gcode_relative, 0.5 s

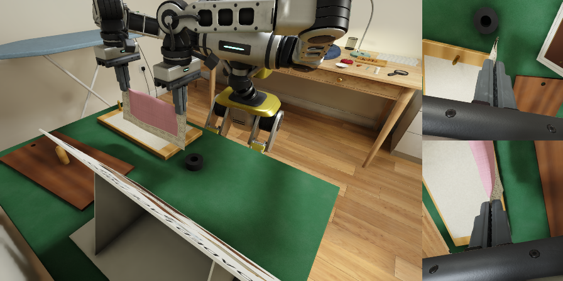R 411 -213 199, 1 0 -100, 100 -9 1, 2. L 430 10 198, 0 0 -100, 100 -9 0, 2. Base. Camera 837 332 474, -70 -40 -59, -51 86 3

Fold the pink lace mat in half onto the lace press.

T1 G91 G1 X-1.5 Y-107.6 Z-24.5 A0.2 B0.3 C-0.7 S0.7
T2 G91 G1 X0.9 Y-108.2 Z-24.9 A-0.2 B0.0 C-0.5 S3.1
